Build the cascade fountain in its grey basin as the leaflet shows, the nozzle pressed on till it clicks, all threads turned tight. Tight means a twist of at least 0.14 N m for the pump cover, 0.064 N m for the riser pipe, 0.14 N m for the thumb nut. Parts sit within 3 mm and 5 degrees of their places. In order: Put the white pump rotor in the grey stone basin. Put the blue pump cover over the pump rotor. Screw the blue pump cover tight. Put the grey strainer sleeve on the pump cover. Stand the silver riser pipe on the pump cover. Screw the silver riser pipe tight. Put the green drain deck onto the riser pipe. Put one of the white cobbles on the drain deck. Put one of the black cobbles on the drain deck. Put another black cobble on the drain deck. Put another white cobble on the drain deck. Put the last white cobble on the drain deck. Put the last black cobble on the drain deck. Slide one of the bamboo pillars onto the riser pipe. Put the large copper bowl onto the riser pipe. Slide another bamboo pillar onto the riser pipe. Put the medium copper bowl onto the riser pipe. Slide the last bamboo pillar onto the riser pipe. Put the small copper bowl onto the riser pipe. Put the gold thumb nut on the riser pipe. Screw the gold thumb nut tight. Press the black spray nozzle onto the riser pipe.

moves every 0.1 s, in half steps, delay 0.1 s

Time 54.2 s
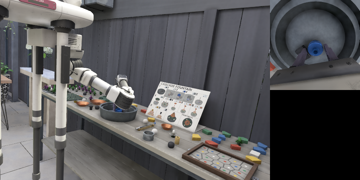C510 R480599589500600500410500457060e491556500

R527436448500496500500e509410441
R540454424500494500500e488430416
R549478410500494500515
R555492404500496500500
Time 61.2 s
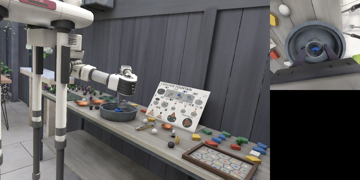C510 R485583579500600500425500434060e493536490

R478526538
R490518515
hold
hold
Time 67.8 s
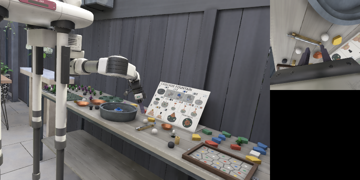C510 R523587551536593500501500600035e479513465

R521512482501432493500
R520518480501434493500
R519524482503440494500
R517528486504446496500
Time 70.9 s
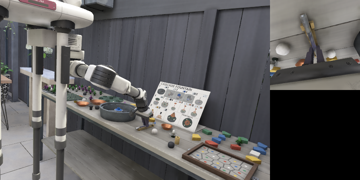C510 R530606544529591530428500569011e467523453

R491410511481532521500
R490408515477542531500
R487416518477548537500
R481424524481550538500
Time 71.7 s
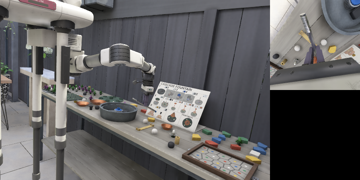C510 R523574551494600499479500598011e482499474

R449476548500550545500
R444484552504550544500
R439490554508550543500
R437492556512550541500
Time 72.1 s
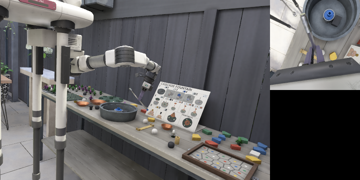C510 R512569561464593505515500599011e487501480

R437494556515550541500
R437494556519550540500
R437494556524550538500e478552452
R437494556526550536500e471554447
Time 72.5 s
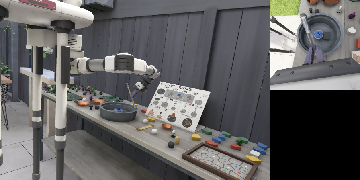C510 R499568572445577531549500587011e486510476

R437494556528550531500
R441498552529548527500
R449504545529542522500
R461514535524532516500
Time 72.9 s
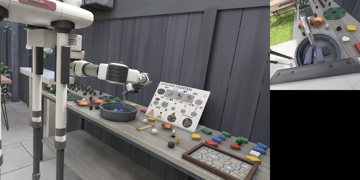C510 R486567584446555563576501565011e480522465

R474522522515520510500
R487518510507510504500
hold
hold
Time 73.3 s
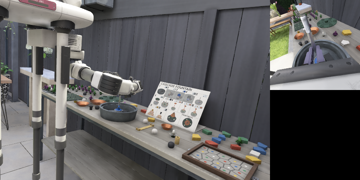C510 R480570589453542578586501551011e474532460

hold
hold
R500506500
R499514501
R499516501
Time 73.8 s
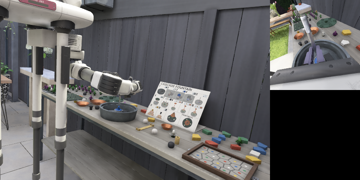C510 R480570589454542578586500551011e474532460

R500514500
R500510500
hold
hold
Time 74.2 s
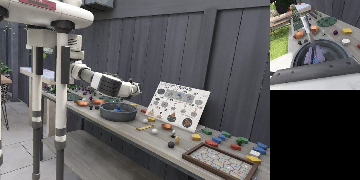C510 R479573589453542578586500551011e474534460

R501500501500500500533
hold
hold
hold
hold
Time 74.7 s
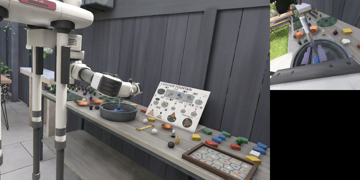C510 R480573589453542578586500551029e474534460

hold
hold
hold
R500488500489492491500
R499476499476482484500
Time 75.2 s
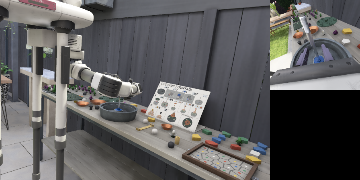C510 R480573589453543577586500552044e474534460

R497466500469472477500
R499464501466468474500e545380566
R499464501466466471500
R500466500469464469500
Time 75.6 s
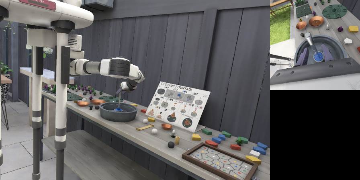C510 R480566589450567555574500568044e482514470

R500470500472460466500
R501474499475456466500
R499478499478452466500e520464567
R499482499483448466500e523496555
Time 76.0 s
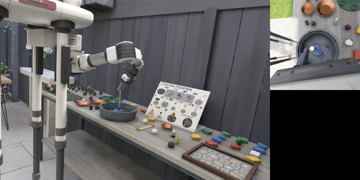C510 R480560589456586526550500587044e487495485

R500486500486446466500e523506553
R501490499489444466500
R500492500495442469500e512498538
R500492500499440470486e512510527
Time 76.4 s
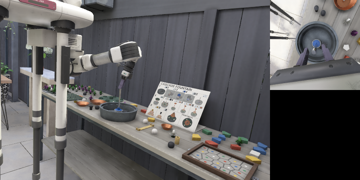C510 R480557589471596505518500598044e491493496

R501494499503436475500e511516520
R501494499504430479500
R500496500504426484500
R500498500504422487500
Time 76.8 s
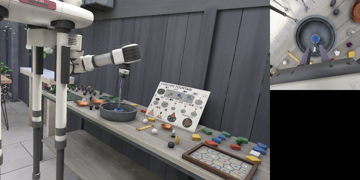C510 R480556589491600497465500594030e493496500

R500500500506420492500
R500500500506420494500
R500500500504422496500e504518499
R500500500503428497500
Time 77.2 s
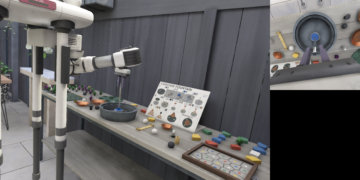C510 R480556589498600498424500565030e495500501

R500500500503442497500
R500500500503458500500
R500500500503478500500
hold
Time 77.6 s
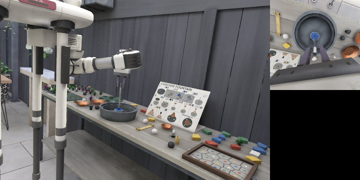C510 R480555589500600500403500525030e496503500

hold
hold
hold
hold
R500500500500500500470
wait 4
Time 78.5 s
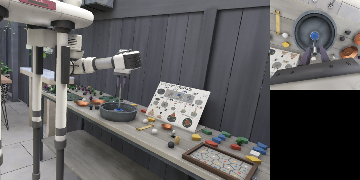C510 R480556589500600500403500524030e496504500

hold
hold
hold
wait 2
R500500500499544501500
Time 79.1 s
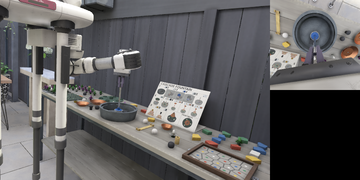C510 R480556589500600500403500524011e496504500

R500500500499588501500
R500500500499610501500
R499500499499612501500
R499502499499612501500
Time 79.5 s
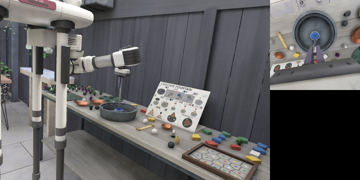C510 R480556589500600500434500575011e494499499

R499502499499610501500
R500500500500610503500e496490499
R500502500501612501500e497496500
R499502501500612500500e504510501
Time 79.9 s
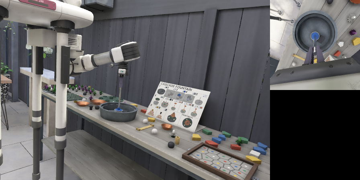C510 R480556589500600500508500600011e492493499

R499500501500612500500e501502499
R500502500501612501500e497496500
R500502500501612501500e500504500
R499502501500610500500
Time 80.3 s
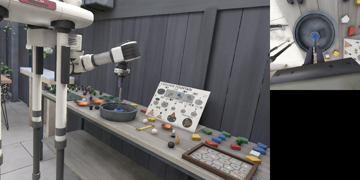C510 R480556589500600500577500563011e492493499

R499502501501610501500e503508500
R500502500501612501500e501506499
R501502501500612500500e503508500
R501502501500612500500e501506501
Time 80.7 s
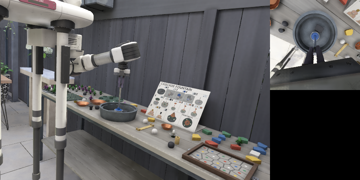C510 R480556589500600500599500489011e492493499

R500502500500612500500
R500502500500612500500e501502499
R500502500500612500500e501502499
R500502503499610501500e504508501
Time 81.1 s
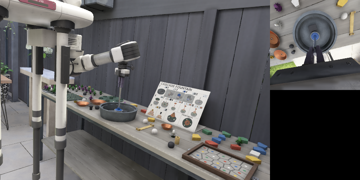C510 R480556589501600500561500420011e492493499

R501502501500610503500e501504499
R500502500501612501500e499500499
R500502500501612501500e503510497
R499502501501612501500
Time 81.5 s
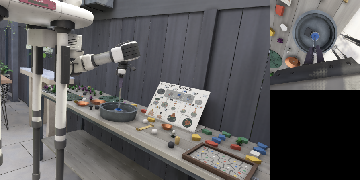C510 R480556589500600500485500401011e492493499

R500502503500612503500e493478501
R500502500501612501500
R500502500500604500510
R500502500500566500500
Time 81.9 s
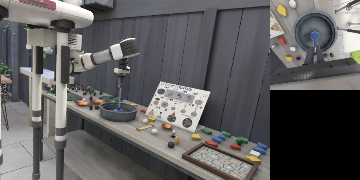C510 R480556589500600500425500434011e491489499

R500502500499526501500
hold
R501500501500500500500
hold
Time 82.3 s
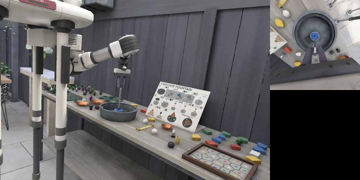C510 R480556589500600500408500460021e489485499

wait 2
R500500500500456500500e510524496
R500500500500412500500
R500500500500392500500
R500500500501392499500
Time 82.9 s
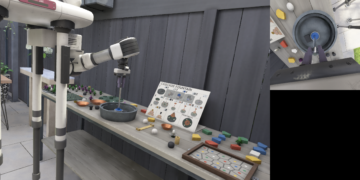C510 R480556589500600500419500442021e491490499

R500500500501392499500
R500500500500392500500
R500500500500392500500e513540504
R500500500500392500500
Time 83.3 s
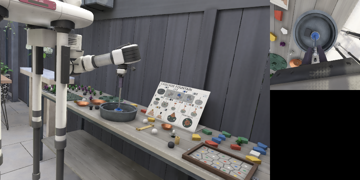C510 R480556589500600500493500400021e494497499

R500500500501392499500
R500500500501392499500
R499500499500392500500
R500500500500392500500
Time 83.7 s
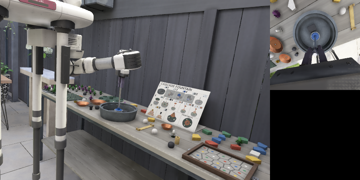C510 R480556589500600500565500424021e496505500

R500500500501392499500
R500500500501392499500e507534507
R500500500500392500500e503512503
R500502500499392499500e499490501
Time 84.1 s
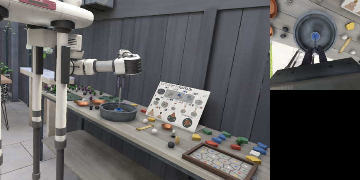C510 R480556589500600500600500491021e497511501

R500500500500392500500
R500500500500392500500
R500500500501392499500e499496499
R500500500501392499500e497486497
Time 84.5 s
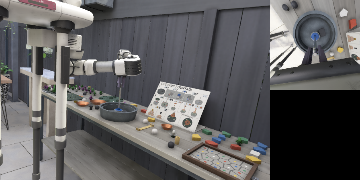C510 R480556589500600500577500564021e497512501

R500500500500392500500
R500500500500392500500e500500500
R500502500500392500500e497488497
R500500500500400500500
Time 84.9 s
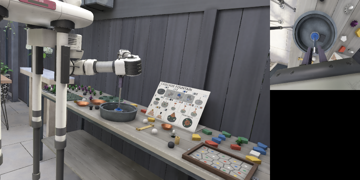C510 R480556589500600500510500600021e497511501

R500500500500436500500
R500500500500474500500
hold
R500500500500500500479
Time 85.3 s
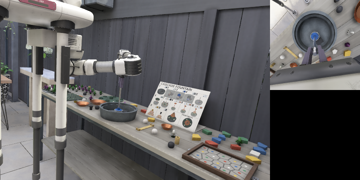C510 R480556589500600500462500593021e497511501

hold
hold
hold
hold
hold
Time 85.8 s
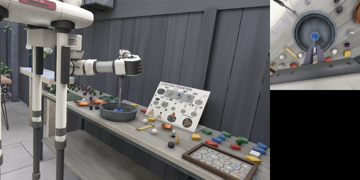C510 R480556589500600500462500593011e497511501

hold
hold
R500500500500544500500
R500500500500586500500
R500500500500606500500
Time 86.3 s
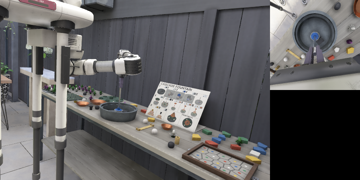C510 R480556589500600500482500598010e497510501

R500500500500608500500
R500500500500608500500
R500500500500608500500
R500500500500608500500
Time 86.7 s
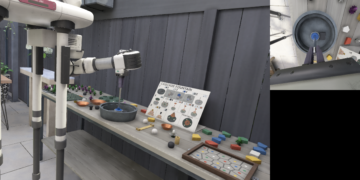C510 R480556589500600500547500588010e496504500

R499500501500608500500
R499500501500608500500
R500500500500608500500
R500500500500608500500e492474497
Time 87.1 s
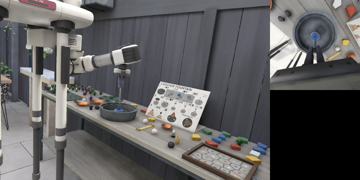C510 R480556589500600500598500520010e493497499

R500500500500608500500e500500500
R500500500499608501500
R500500500500608503500e500500500
R500500500499610501500e503504500
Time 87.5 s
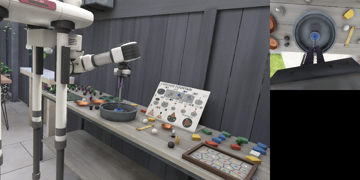C510 R480556589500600500584500445010e492493499

R499500501499608501500
R500500500500608503500e500502500
R500500500501608501500e500504500
R500500500500608500500e503508500
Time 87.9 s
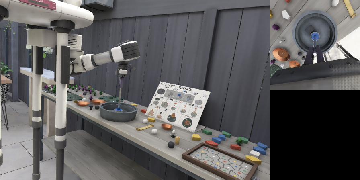C510 R480556589500600500521500402010e492493499

R499500501500608500500e503506500
R500500500501608501500
R500500500501608501500
R500500500501610501500e489472500
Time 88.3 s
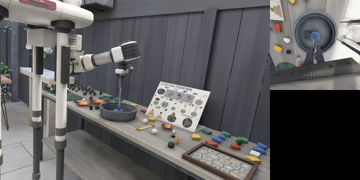C510 R480556589501600500455500411010e492493499

R500500500500602500510e500500500
R500500500499564501500
R500500500501524501500
R500500500500504500500
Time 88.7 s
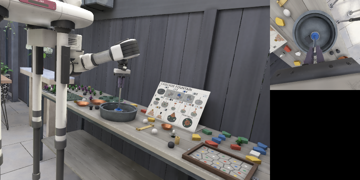C510 R480556589500600500409500459013e491490499

R500500500500500500500
hold
hold
hold
R500500500500458500500
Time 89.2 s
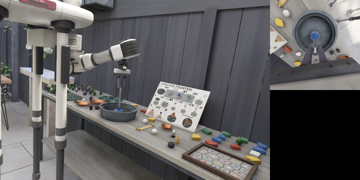C510 R480556589500600500409500459020e491490499

R500500500500414500500e514538500
R500500500500392500500
R500500500500392500500
R500500500501392499500
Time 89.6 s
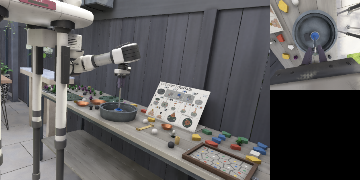C510 R480556589500600500439500421020e493496499

R500500500501392499500
R500500500500392500500
R500500500500392500500
R500500500500392500500e508534506
